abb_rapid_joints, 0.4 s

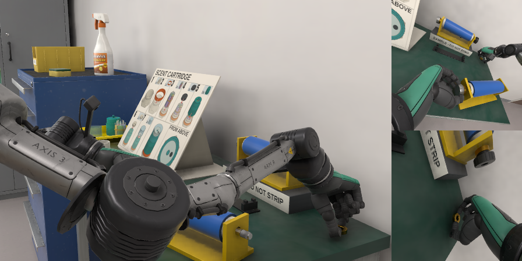R joints 56 46 -32 72 37 -56 -11, 689 -442 -2, 11 -41 -91, 97 26 0, 10, tips 17 29 106, 18 65 107, 7 43 64, -10 41 57, -21 39 52. L joints 59 27 -73 117 18 -50 118, 454 -157 59, -5 -87 -50, -98 -4 17, 25, tips 15 -25 124, 21 -65 126, 4 -66 125, -12 -59 122, -27 -61 109. Torso joints 149. Base. Camera 5 -769 342, 67 72 -20, 73 -68 0
T_ROB_R: MoveAbsJ [56.3,46.4,-32.1,72.5,36.6,-56.3,-11.1], vmax, fine, tool0;
T_ROB_R: g_MoveTo 10.1;
T_ROB_R: Set_thumb [17.3,28.9,106.1];
T_ROB_R: Set_index [17.8,64.7,106.9];
T_ROB_R: Set_middle [6.9,43.4,64.5];
T_ROB_R: Set_ring [-9.5,40.6,57.2];
T_ROB_R: Set_little [-21.1,39.5,52.3];
T_ROB_L: MoveAbsJ [59.0,27.4,-73.0,117.4,17.6,-50.1,118.3], vmax, fine, tool0;
T_ROB_L: g_MoveTo 25.2;
T_ROB_L: Set_thumb [14.6,-25.0,124.4];
T_ROB_L: Set_index [21.0,-64.9,125.5];
T_ROB_L: Set_middle [3.6,-65.5,125.3];
T_ROB_L: Set_ring [-12.3,-58.8,121.7];
T_ROB_L: Set_little [-27.2,-60.6,108.9];
Set_torso [148.8];
Set_base [0.0,0.0,0.0];

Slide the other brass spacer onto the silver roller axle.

T_ROB_R: MoveAbsJ [57.1,47.6,-31.1,74.3,38.3,-58.7,-11.6], vmax, fine, tool0;
T_ROB_R: g_MoveTo 7.6;
T_ROB_R: Set_thumb [17.6,29.8,105.4];
T_ROB_R: Set_index [17.8,62.4,107.1];
T_ROB_R: Set_middle [6.7,45.2,63.3];
T_ROB_R: Set_ring [-10.1,43.1,56.8];
T_ROB_R: Set_little [-21.4,41.3,51.8];
T_ROB_L: MoveAbsJ [59.0,27.4,-73.0,117.3,17.7,-50.1,118.2], vmax, fine, tool0;
T_ROB_L: g_MoveTo 10.2;
T_ROB_L: Set_thumb [17.6,-40.0,120.4];
T_ROB_L: Set_index [20.4,-55.5,123.2];
T_ROB_L: Set_middle [4.7,-60.8,123.6];
T_ROB_L: Set_ring [-12.3,-58.7,121.7];
T_ROB_L: Set_little [-27.2,-60.5,108.9];
Set_base [-0.1,-0.2,0.0];
